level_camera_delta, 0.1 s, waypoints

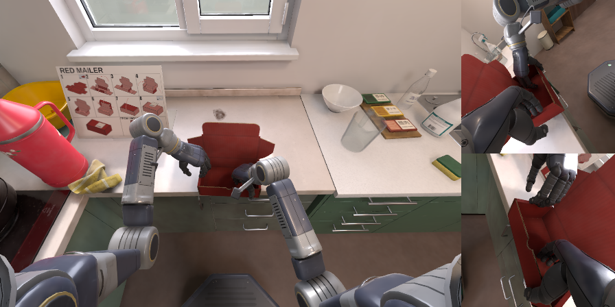R 48 646 343, 11 99 -8, -60 13 79, 63, tips 16 7 124, 18 87 125, 4 85 125, -12 81 121, -27 83 110. L -124 589 372, -4 100 1, -100 -4 2, 26, tips 15 -24 124, 21 -65 124, 4 -66 124, -12 -69 121, -27 -71 109. Base. Head 0 52. Camera 1468, 0 79 62, 100 0 0

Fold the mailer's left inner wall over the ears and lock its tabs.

R501510496496499497498t499501500i502500501m500500500l500500500 L497519499499500502502t500500500i500497502m500498501r500500500l500500500 E497500
